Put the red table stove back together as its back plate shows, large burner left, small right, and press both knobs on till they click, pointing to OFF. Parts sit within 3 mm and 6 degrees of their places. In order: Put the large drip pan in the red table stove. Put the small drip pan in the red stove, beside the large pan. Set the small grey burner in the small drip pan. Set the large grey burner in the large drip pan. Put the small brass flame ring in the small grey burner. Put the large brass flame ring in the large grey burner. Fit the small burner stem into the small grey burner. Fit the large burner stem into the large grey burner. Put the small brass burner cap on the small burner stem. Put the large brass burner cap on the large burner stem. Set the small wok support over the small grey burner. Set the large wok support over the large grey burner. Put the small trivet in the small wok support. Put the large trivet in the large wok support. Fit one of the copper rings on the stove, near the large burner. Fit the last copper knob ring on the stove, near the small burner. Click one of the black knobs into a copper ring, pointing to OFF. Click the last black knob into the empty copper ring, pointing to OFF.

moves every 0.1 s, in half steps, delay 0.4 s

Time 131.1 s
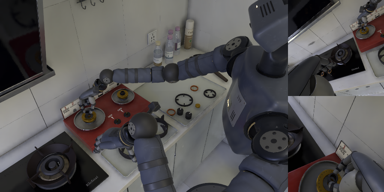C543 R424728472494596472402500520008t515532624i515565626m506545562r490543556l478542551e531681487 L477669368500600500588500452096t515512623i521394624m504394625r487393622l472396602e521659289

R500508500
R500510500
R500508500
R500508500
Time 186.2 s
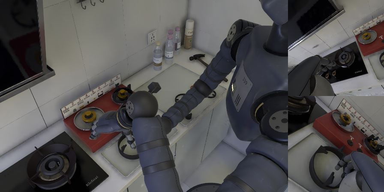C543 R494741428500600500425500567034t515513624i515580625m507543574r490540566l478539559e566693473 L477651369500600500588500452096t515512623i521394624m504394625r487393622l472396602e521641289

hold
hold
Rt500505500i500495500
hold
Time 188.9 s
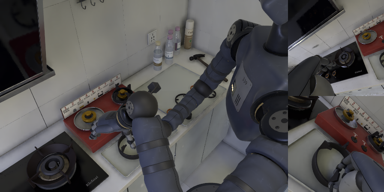C543 R494747428500600500426501567008t515531624i515565624m507543569r490540561l479540555e566694472 L477651368500600500588500452096t515512623i521394624m504394625r487393622l472396602e521641289

R500494500
Rm500501498r499501499l500501499
hold
hold
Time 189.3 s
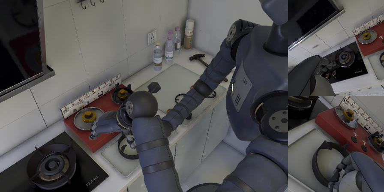C543 R494747428500600500425501567008t515531624i515565624m507544566r490540558l479540552e566694472 L477651369500600500588500452096t515512623i521394624m504394625r487393622l472396602e521641289

R500486500500500500500m500501499r500502499l500501499
R499474502
R499458502
R499444502
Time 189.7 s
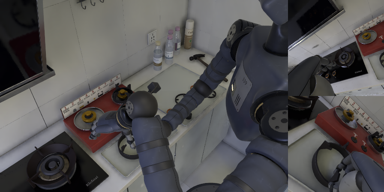C543 R494746428501600500425501567009t515531624i515565625m507544563r490541557l478541551e566694472 L476651369500600500588500452096t515512623i521394624m504394625r487393622l472396602e521641289

R489426504
R478416513
R460420523e459480512
R447432530502502501500e453476512
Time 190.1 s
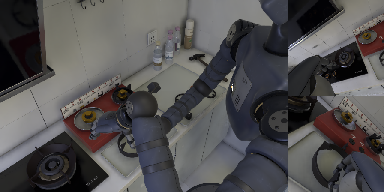C543 R493741428501600499425502567010t515531624i515566625m507545563r490543556l478542550e566693473 L476651369500600500588500452096t515512623i521394624m504394625r487393622l472396602e521641289

R434444538e453476510
R428454539503502502500e454476508
R427460540e452472507
R426460542502502504500e455470506
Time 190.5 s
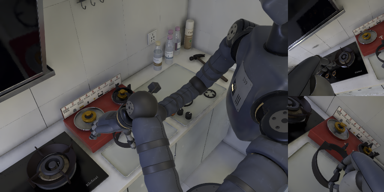C543 R487725432501600499426502567010t515531624i515566625m507545563r490543556l478542550e560691475 L477651368500600500588500452096t515512623i521394624m504394625r487393622l472396602e521641289

R426462542e455470506
R423466542502502504500e453468502
R424472545503502502500e456466499
R422478544503502502500e455466496
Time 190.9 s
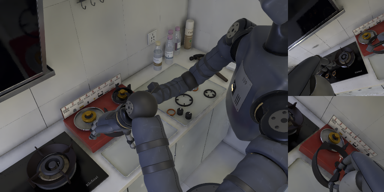C543 R472716440501600499427502568010t515531624i515566625m507545563r490543556l478542550e550685476 L476651369500600500588500452096t515512623i521394624m504394625r487393622l472396602e521641289

R422486544500502503500e456464495
R422494544500502503500e459464492
R426508542502502504500e461466486
R437526538e466474482
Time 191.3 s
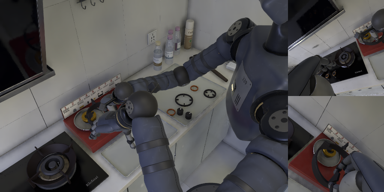C543 R455710450501600499428501569010t515531624i515566625m507545563r490543556l478542550e540678477 L476651369500600500588500452096t515512623i521394624m504394625r487393622l472396602e521641289

R463544522502502504500e483488482
R488554506e499504484
R501550498e504510488
R503536500
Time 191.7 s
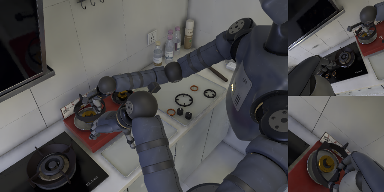C543 R438712459502600499429502570010t515531624i515566625m507545563r490543556l478542550e531671474 L476651369500600500588500452096t515512623i521394624m504394625r487393622l472396602e521641289

R503516500
hold
R501494498503500502500
hold
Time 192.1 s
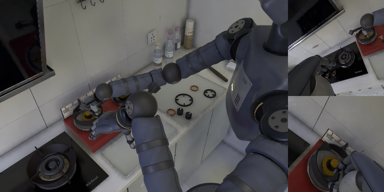C543 R435723461501600499429502571010t515531624i515566625m507545563r490543556l478542550e529669471 L476651369500600500588500452096t515512623i521394624m504394625r487393622l472396602e521641289

hold
R504498501503498502500
R504502501503496502500
R503502502500498497500
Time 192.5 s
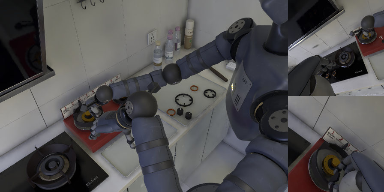C543 R435724461501600499429501571010t515531624i515566625m507545563r490543556l478542550e529670470 L476651369500600500588500452096t515512623i521394624m504394625r487393622l472396602e521641289

R498498503496500495500
R495496504497500498500
R496502505
R499504502
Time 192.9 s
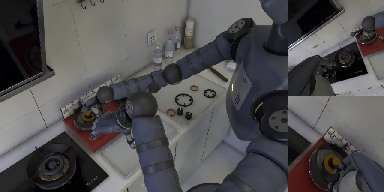C543 R435725461501600500428501569010t515531624i515566625m507545563r490543556l478542550e530670470 L476651369500600500588500452096t515512623i521394624m504394625r487393622l472396602e521641289

R500506500
R503506500
R504506498504500505500
R505506496507500508500
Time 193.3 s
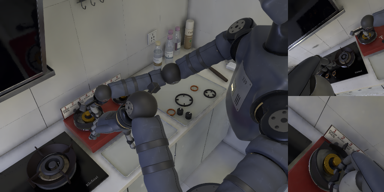C543 R435727462504600497428505569010t515531624i515566625m507545563r490543556l478542550e528669470 L476651369500600500588500452096t515512623i521394624m504394625r487393622l472396602e521641289

R505506496508500509500
R505506496507500508500
R502504497507500508500
R502506497507500508500
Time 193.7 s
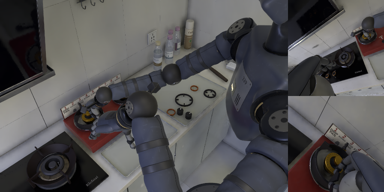C543 R435729462503600498428504569010t515531624i515566625m507545563r490543556l478542550e529670469 L476651369500600500588500452096t515512623i521394624m504394625r487393622l472396602e521641289

R502504497
R504500498
R503496500503500502500
hold
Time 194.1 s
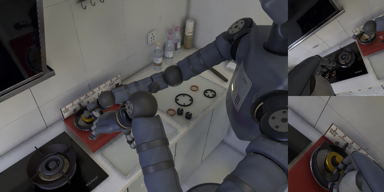C543 R435731461499600502428498569010t515531624i515566625m507545563r490543556l478542550e530671469 L476651369500600500588500452096t515512623i521394624m504394625r487393622l472396602e521641289

hold
hold
R501500498500500500500t501515495i502486496
Rt501505499i501495499
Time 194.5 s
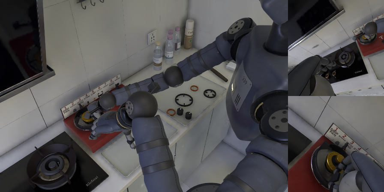C543 R435732461498600503428496569010t515531624i515566625m507545563r490543556l478542550e531672468 L476651369500600500588500452096t515512623i521394624m504394625r487393622l472396602e521641289

Rt500499500i500501500
Rt500498500i500502500
Rt500497500i500503500
Rt500496500i500503500
Rt500486500i500512500m500499505r500498504l500499504
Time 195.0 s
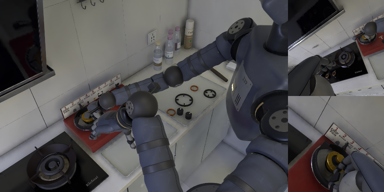C543 R435732461498600503428497569011t515530624i515567625m507545563r490543556l478542550e531672468 L477651369500600500588500452096t515512623i521394624m504394625r487393622l472396602e521641289

Rt500486500m500498507r500499504l500499503
Ri500507500m500499508r500498507l501498506
Rm499500506r500500504l500499502
Rm499500505r500500504l500500502
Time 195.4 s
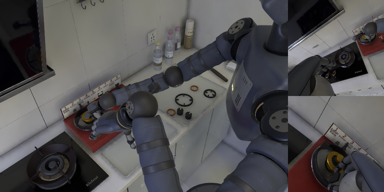C543 R436732461498600503428496569017t515526624i515571625m507545563r490543556l478542551e531672468 L477651368500600500588500452096t515512623i521394624m504394625r487393622l472396602e521641289

Rr500500502l500500502
Rr500500502
hold
Rr500499501l500500502
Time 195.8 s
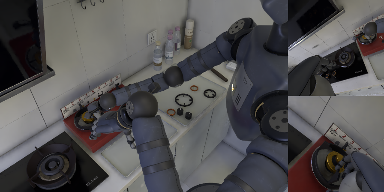C543 R436732461498600503428496569033t515514624i515580625m506544572r490541563l478540556e531672468 L477651368500600500588500452096t515512623i521394624m504394625r487393622l472396602e521641289

Rr500499501
Rl501500501
Rr500500501
Rl501499501
R500500500
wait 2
R500476500t500496500i500504500
R503452502500502500500t500488500i500513500
R512434521500508500500t500485500i500516500
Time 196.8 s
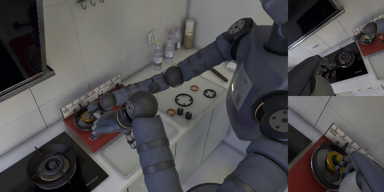C543 R436732461498600503428496569034t515513624i515580625m506543574r490540566l479539560e531672468 L477651368500600500588500452096t515512623i521394624m504394625r487393622l472396602e521641289

R522434544500514500500
R534456571500524500500t500494500
R548482589498532499500e529508554
R562498594498534499500e538512556
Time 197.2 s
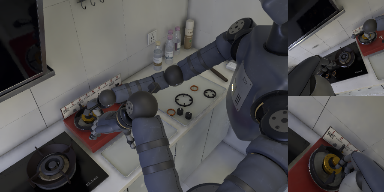C543 R436725461498600503429496570045t515506624i515588625m506543574r490540566l479539560e531672470 L477651368500600500588500452096t515512623i521394624m504394625r487393622l472396602e521641289

R567500590500534500500e544514551
R574502585500534500500e548514546
R580500580498534499500
R584500575500534497500
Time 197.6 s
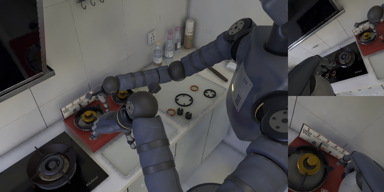C543 R444717477498600503444496583058t515497624i515596625m506543574r490540566l479539560e536673480 L477651368500600500588500452096t515512623i521394624m504394625r487393622l472396602e521641289

R587500570500534497500
R592502564500532500500
R596504559500532500500
R598510553498530499500e570506537
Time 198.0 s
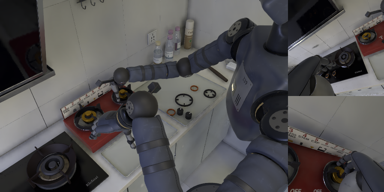C543 R461717495499600503466497594058t515497624i515596625m506543574r490540566l479539560e547676490 L477651368500600500588500452096t515512623i521394624m504394625r487393622l472396602e521641289

R598514549498530499500
R601522545498528499500
R599528541500528500500
R601530538501526498500
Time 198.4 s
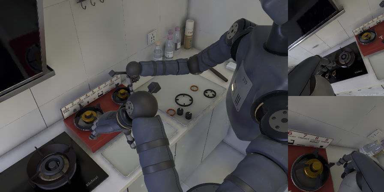C543 R481718509499600503490497599058t515497624i515596625m506543574r490540566l479539560e561679499 L477651369500600500588500452096t515512623i521394624m504394625r487393622l472396602e521641289

R602530534500526497500e582496514
R604530531498526499500e583492512
R604530528500524500500
R606528525500524500500
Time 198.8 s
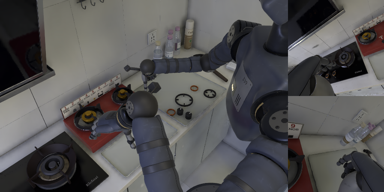C543 R502723519500600502511498599058t515497624i515596625m506543574r490540566l479539560e577680505 L477651369500600500588500452096t515512623i521394624m504394625r487393622l472396602e521641289

R606526522500524500500
R607528520500522500500e585484494
R608528519500522500500e582480491
R608526516498522499500e581480486
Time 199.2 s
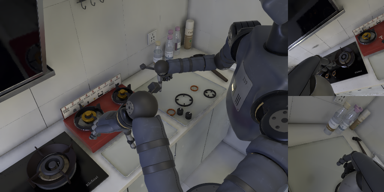C543 R524730525500600501529499596058t515497624i515596625m506543574r490540566l479539560e595679507 L477651369500600500588500452096t515512623i521394624m504394625r487393622l472396602e521641289

R609526514498522499500e580480477
R608524513500522500500e576478472
R609524511500520500500e574476468
R608524509500520500500e571474466
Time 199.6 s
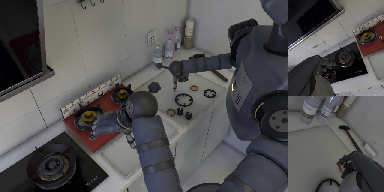C543 R548735530500600501545499589058t515497624i515596625m506543574r490540566l479539560e614676506 L477651368500600500588500452096t515512623i521394624m504394625r487393622l472396602e521641289

R610526507501520498500e565474464
R605528506501518498500e558476463
R595530503500516500500e548480466
R570530503500512500500e530488473
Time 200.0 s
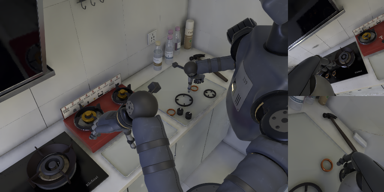C543 R571741533500600500558500582058t515497624i515596625m506543574r490540566l479539560e631671500 L477651369500600500588500452096t515512623i521394624m504394625r487393622l472396602e521641289

R544528501500508500500e513496482
R520518500
hold
hold
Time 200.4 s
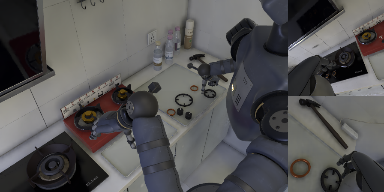C543 R592747534500600500568500573058t515497624i515596625m506543574r490540566l479539560e644666492 L477651368500600500588500452096t515512623i521394624m504394625r487393622l472396602e521641289

hold
R500500500
hold
R500504500
R499512502500502500500
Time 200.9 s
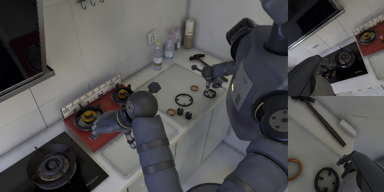C543 R596750534500600500570500572058t515497624i515596625m506543574r490540566l479539560e646665490 L477651369500600500588500452096t515512623i521394624m504394625r487393622l472396602e521641289

R499520502
R500524500
R500524500
R500520500
R501512498
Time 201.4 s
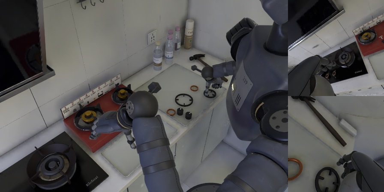C543 R596751534500600500570500571058t515497624i515596625m506543574r490540566l479539560e645666490 L477651368499600500588500452096t515512623i521394624m504394625r487393622l472396602e521641289

hold
R501504498498500499500
hold
Ri500499500
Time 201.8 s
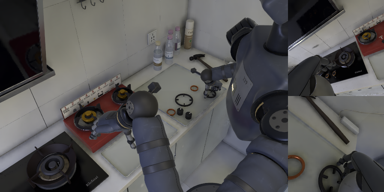C543 R596756535500600500570500571058t515497624i515596625m506543574r490540566l479539560e643668489 L477651368499600500588500452096t515512623i521394624m504394625r487393622l472396602e521641289

Rt500506500i500494500
hold
Ri500493500
Rt500507500i500493500
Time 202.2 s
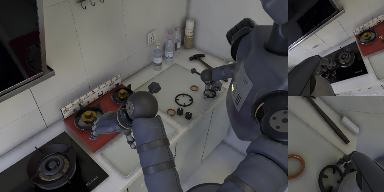C543 R596756534500600500570500571058t515497624i515597625m506543574r490540566l479539560e643669489 L477651368499600500588501452096t515512623i521394624m504394625r487393622l472396602e521641289

Rt499507501i500492501
Rt500507501i501492501
Rt500507501i501492501
Rt500501500i500494500
Rt500506500i500493500r500500499l500500499
R500506500t500513500i501487500m500500497r500500497l500500497
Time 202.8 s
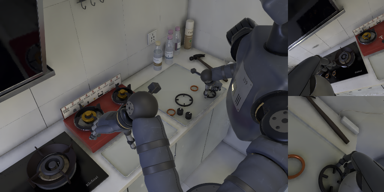C543 R596756534500600500570500571050t515502624i514591625m506543574r490540566l479539560e643669489 L477651368500600500588500452096t515512623i521394624m504394625r487393622l472396602e521641289

Rt501520500i502482500l501500497
Rm501500497r500500497
Rt501520499i501481499m501500497r500500497l501501497
Rm500500497
Ri501480499m500500497r500500497
Rm500500497r500500497l500500498
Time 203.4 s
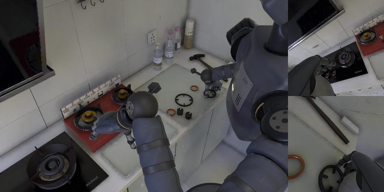C543 R596756534500600500570500571048t515503624i515588625m506544572r490540564l479539558e643669489 L477651368499600500588501452096t515512623i521394624m504394625r487393622l472396602e521641289

hold
R500502500m500500497r500501497l500500498
R500494500500500500500
R500486500
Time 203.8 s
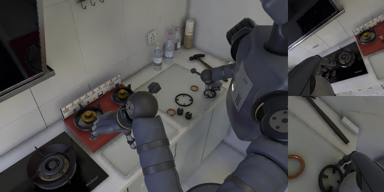C543 R596756534500600500570500571047t515504624i514588625m506544568r490540561l479540555e643669489 L477651368500600500588501452096t515512623i521394624m504394625r487393622l472396602e521641289

R499482502m500501498r499501499l500501499
R493476502500498500500e506488512
R482464504500494500500e504484518
R457456510500484500500r500501499l500501499e492486527
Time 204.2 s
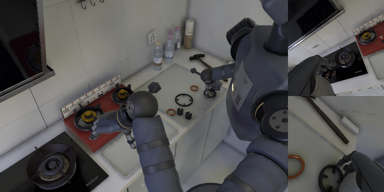C543 R596755534500600500570500571047t515504624i515588625m506544565r491541558l479540553e644668489 L477651369500600500588500452096t515512623i521394624m504394625r487393622l472396602e521641289

R427458518500474500500e476494539
R404466521500468500500e460500550
R396472519500464500500e450502553
R397474518500462500500e449500552
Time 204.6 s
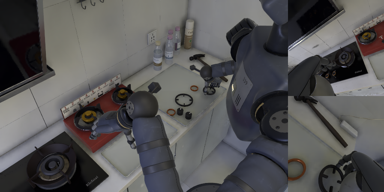C543 R593749535500600500568500574047t515504624i515588625m506545563r490542557l479541552e645666491 L477651368499600500588501452096t515512623i521394624m504394625r487393622l472396602e521641289

R399474515500462500500e447500548
R400474513500464500500e446498545
R402476511500464500500e447496540
R404476508499462502500e450492537
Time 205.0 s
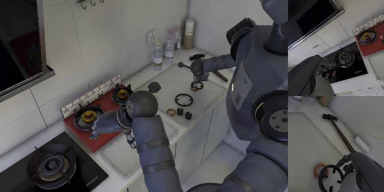C543 R573742539500600501548499588047t515504624i515588625m506545563r490542556l478542551e637665501 L477651369499600500588500452096t515512623i521394624m504394625r487393622l472396602e521641289

R406476505499462502500e452490534
R410476503500462500500e452492531
R413476500500462500500e451492528
R415474496500462503500e454490525
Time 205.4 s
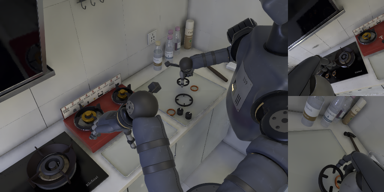C543 R552737542500600501522499598047t515504624i515588625m506545563r490542556l478542551e625665510 L477651369499600500588501452096t515512623i521394624m504394625r487393622l472396602e521641289

R416474495500464503500e454490521
R418476493500464500500e454492518
R420476490500462500500e455492516
R422476487499462502500e459492514
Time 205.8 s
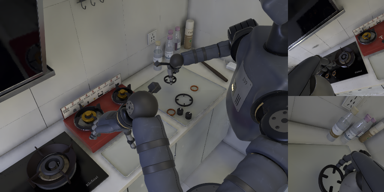C543 R532732542500600501493499600047t515504624i515588625m506545563r490542556l478542551e614664517 L477651369499600500588500452096t515512623i521394624m504394625r487393622l472396602e521641289

R425474484499462502500e459494512
R426474482500462500500e458496509
R428476479500462500500e460496507
R430476477499464502500
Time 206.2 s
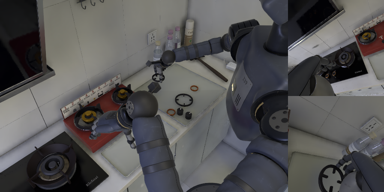C543 R515727540500600501466499594047t515504624i515588625m506545563r490542556l478542551e604662521 L477651369499600500588500452096t515512623i521394624m504394625r487393622l472396602e521641289

R434476475499464502500
R436480472500462503500
R437484468502462501500
R441488466500464500500
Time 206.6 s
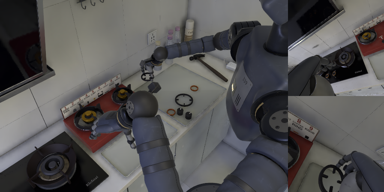C543 R499722536500600500441500581047t515504624i515588625m506545563r490542556l478542551e595661523 L477651369499600500588500452096t515512623i521394624m504394625r487393622l472396602e521641289

R440490463499464502500
R443492462499462502500
R446494459500462500500
R448500456500462500500
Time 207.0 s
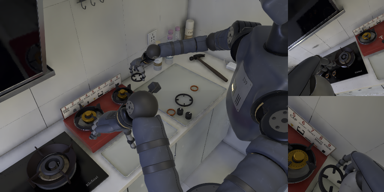C543 R485718530500600501421499562047t515504624i515588625m506545563r490542556l478542551e586661523 L477651369499600500588500452096t515512623i521394624m504394625r487393622l472396602e521641289

R449506454500462500500
R460514460499468502500
R473524472499480502500
R488526486500490500500
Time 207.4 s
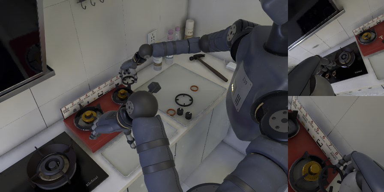C543 R473717521500600500407500537047t515504624i515588625m506545563r490542556l478542551e577663521 L477651369499600500588500452096t515512623i521394624m504394625r487393622l472396602e521641289

R498514493
R501502498
hold
hold
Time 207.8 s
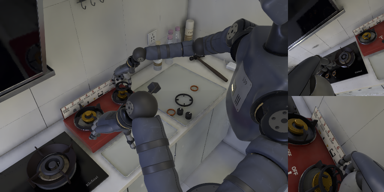C543 R465721514500600500402500518047t515504624i515588625m506545563r490542556l478542551e569665517 L476651368500600500588500452096t515512623i521394624m504394625r487393622l472396602e521641289

R500500500
R500502503500502503500
R500506503
R500508500
R501508498
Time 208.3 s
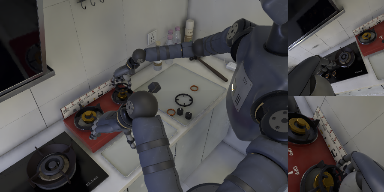C543 R465722513500600500402500518047t515504624i515588625m506545563r490542556l478542551e569666516 L477651369500600500588500452096t515512623i521394624m504394625r487393622l472396602e521641289

R501510498
R500510500
R500510500
R500506500
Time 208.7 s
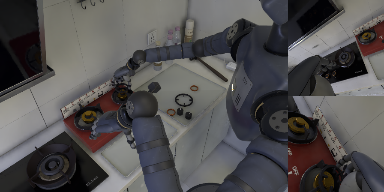C543 R465723514499600500402499518047t515504624i515588625m506545563r490542556l478542551e569666516 L477651369500600500588500452096t515512623i521394624m504394625r487393622l472396602e521641289

hold
hold
Rt502518500i501483500r500501499
Rt502511501i501492501m500500501r500501500
